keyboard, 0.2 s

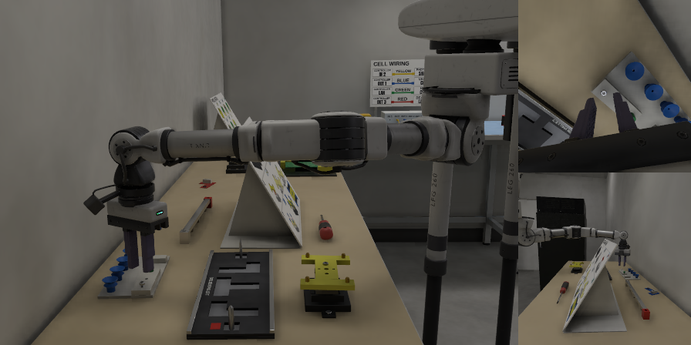R -231 372 928, 0 100 0, -85 0 53, 28. Base. Camera 436, 0 21 98, 100 2 0

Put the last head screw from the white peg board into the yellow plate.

> f2 w1
